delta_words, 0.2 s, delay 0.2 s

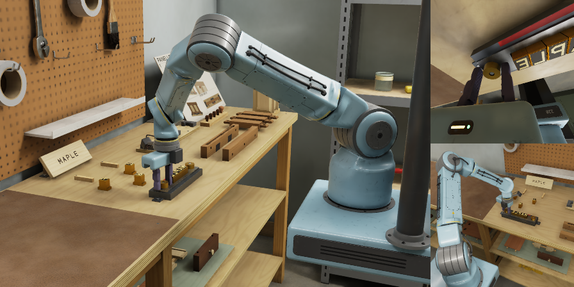R -122 512 1394, 1 100 0, 58 -1 82, 35. Base. Camera 551, 0 28 96, 100 -1 0

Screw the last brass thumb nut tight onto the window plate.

R left 10 away 4 ccw 42 B500500500
